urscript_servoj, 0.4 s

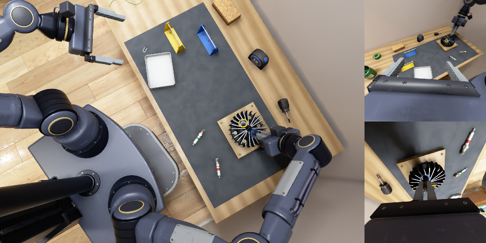R joints 29 44 33 75 -20 72 -68, 537 -237 105, -7 40 -91, -95 26 19, 9. L joints 0 -33 -10 129 26 45 107, 336 216 319, 68 -49 -54, -63 -77 -9, 110. Torso joints 491. Base. Camera 274 -144 990, 9 12 -99, 79 -61 0
servoj([0.5139, 0.7659, 0.5841, 1.3127, -0.3524, 1.2528, -1.1785]) # right
rq_move(234) # right
servoj([0.0040, -0.5761, -0.1683, 2.2485, 0.4509, 0.7885, 1.8754]) # left
rq_move(0) # left
set_torso([0.491])
set_base([0.000, 0.000, 0.0000])

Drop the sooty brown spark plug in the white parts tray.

servoj([0.4320, 0.6605, 0.5677, 1.3699, -0.2422, 1.2649, -0.8727]) # right
rq_move(255) # right
servoj([0.0042, -0.5771, -0.1684, 2.2487, 0.4507, 0.7890, 1.8754]) # left
set_base([0.000, 0.000, -0.0001])
